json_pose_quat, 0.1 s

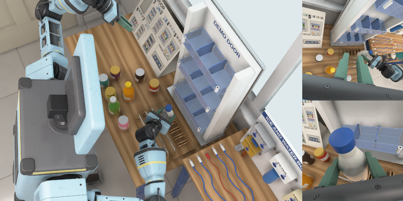R 498 119 214, 61 59 -54, 70 -72 0, 54. L 367 404 527, 64 -33 -69, -8 -92 37, 18. Base. Camera 253 -499 1712, 11 42 -90, 98 -18 4
{"right": {"position": [0.498, 0.119, 0.214], "rotation": [0.180, -0.812, -0.330, -0.447], "gripper": 0.054}, "left": {"position": [0.367, 0.404, 0.527], "rotation": [0.192, 0.920, 0.029, 0.341], "gripper": 0.018}, "base": [0.000, 0.000, 0.000]}

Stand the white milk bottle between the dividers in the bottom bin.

{"right": {"position": [0.540, 0.148, 0.216], "rotation": [0.171, -0.817, -0.312, -0.454], "gripper": 0.044}}
